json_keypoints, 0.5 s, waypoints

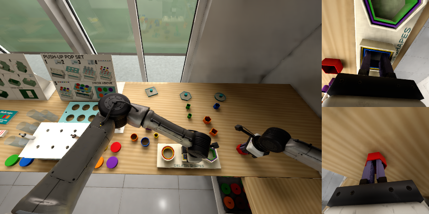R 391 -422 31, 0 0 -100, 79 -61 0, 9. L 339 -124 46, 0 0 -100, -100 -8 0, 24. Base. Camera 229 7 625, 54 5 -84, 10 -100 0
{"right": {"points": [390.9, -422.3, 151.1, 379.8, -413.3, 31.0, 402.8, -431.1, 31.1]}, "left": {"points": [338.2, -124.0, 166.5, 316.6, -125.8, 46.4, 360.5, -122.4, 46.6]}, "base": [0.0, 0.0, 0.000]}

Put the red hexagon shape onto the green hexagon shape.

{"right": {"points": [389.3, -417.3, 186.7, 376.9, -406.9, 66.7, 402.5, -427.7, 66.8]}, "left": {"points": [351.1, -114.6, 188.7, 334.9, -116.1, 68.7, 367.8, -113.3, 68.8]}}
